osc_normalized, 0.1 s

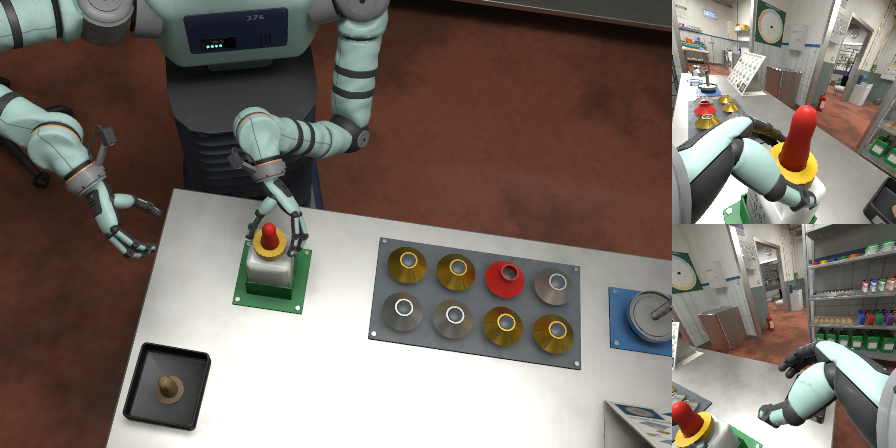R 495 -178 1093, 16 78 -60, 98 -20 0, 48, tips 12 9 104, 18 69 105, 3 70 105. L 489 14 971, 70 -43 -57, -52 -85 0, 70, tips 13 2 104, 17 -80 106, 3 -81 105. Camera 1024 -20 2186, -41 12 -90, 16 99 5

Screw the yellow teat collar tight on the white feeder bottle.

[0.000, 0.000, 0.000, 0.000, 0.000, 0.000, -0.20, 0.000, 0.000, 0.000, 0.000, 0.000, 0.000, 0.000, 0.000, 0.000, 0.000, 0.000, 0.000, 0.000, 0.000, 0.000, -0.61, 0.000, -0.016, 0.000, 0.000, 0.012, 0.000, 0.000, 0.016, 0.000]
